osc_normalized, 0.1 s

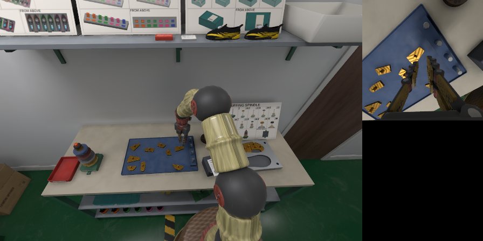R 633 -23 118, 0 -1 -100, -77 -64 1, 21. Base. Camera 56 167 950, 67 -21 -72, -30 -95 0

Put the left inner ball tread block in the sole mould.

[0.044, 0.149, -0.002, -0.001, 0.004, 0.123, 0.68, 0.000, 0.000, 0.000]
